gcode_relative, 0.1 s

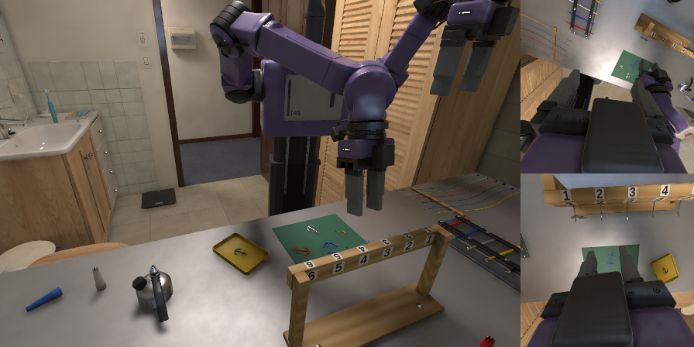R 602 -17 148, 27 4 -96, 41 -91 8, 42. L 543 137 353, 0 0 -100, 47 -88 0, 94. Camera 997 -242 406, -90 7 -43, 7 100 1

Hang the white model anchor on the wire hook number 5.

T1 G91 G1 X3.2 Y13.1 Z3.2 A1.8 B-2.2 C-1.9 S41.7
